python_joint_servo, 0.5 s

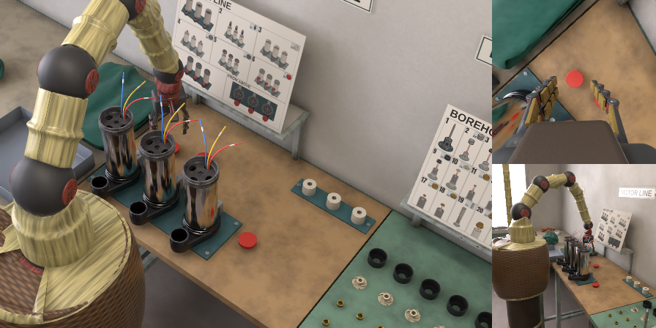R joints -17 40 28 86 16 18 -52, 618 204 93, 9 12 -99, 81 -59 0, 74. Torso joints 385. Base. Camera -481 -851 1594, 56 39 -73, 60 -80 4
arm.servo_j([-0.293, 0.705, 0.496, 1.503, 0.282, 0.322, -0.908])
arm.gripper.move(0.074)
torso.move(0.385)
base.move(0.000, 0.000, 0.000)

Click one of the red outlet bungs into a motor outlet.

arm.servo_j([-0.290, 0.710, 0.505, 1.494, 0.312, 0.315, -0.945])
